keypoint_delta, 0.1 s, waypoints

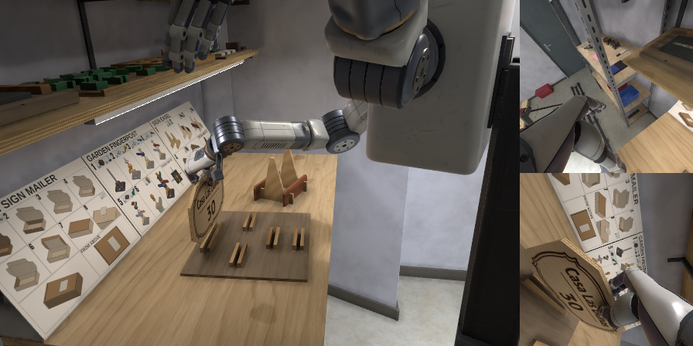R -174 417 1015, 9 82 57, -99 0 15, 4, tips 16 35 124, 24 54 125, 6 53 125, -10 42 56, -22 41 51. L -96 33 582, -21 96 21, 37 -12 92, 96, tips 15 12 123, 21 -106 124, 4 -106 125, -13 -107 122, -28 -104 102. Base. Camera 1488, -2 36 93, 100 5 0

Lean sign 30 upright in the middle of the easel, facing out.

R510480512495500501503500499t502517494i498493498m500492496r501499501l501499501 L500500499500499502501500502t500500500 B500500500
